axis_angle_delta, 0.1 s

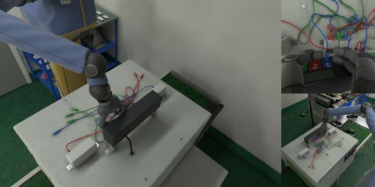R 907 -314 109, 3 25 -97, -1 97 25, 25, tips 0 -24 159, 15 22 160, -15 24 160. Base. Camera 1302 -660 887, -41 54 -74, 73 68 9

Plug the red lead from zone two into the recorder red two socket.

position: -1.2 1.6 2.2; rotation: -0.29 0.02 -0.96 4.7; gripper: 2.3; thumb: 0.0 0.1 0.0; index: 0.0 0.0 0.0; middle: 0.0 -0.2 0.0
base: 0.0 0.0 0.0
